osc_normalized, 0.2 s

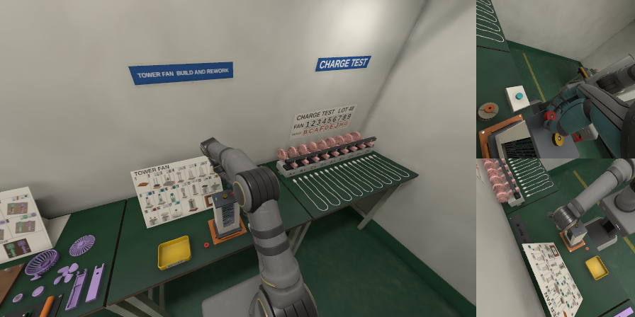R 453 -17 253, 0 0 -100, -89 -45 0, 13, tips 11 25 105, 21 49 105, 5 52 105. Base. Camera 22 128 776, 75 -29 -60, -36 -93 0

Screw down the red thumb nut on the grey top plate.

[0.000, -0.002, -0.001, -0.002, 0.000, 0.018, 1.00, -0.014, -0.025, 0.007, -0.002, 0.008, 0.003, 0.000, 0.000, 0.000, 0.000, 0.000, 0.000]
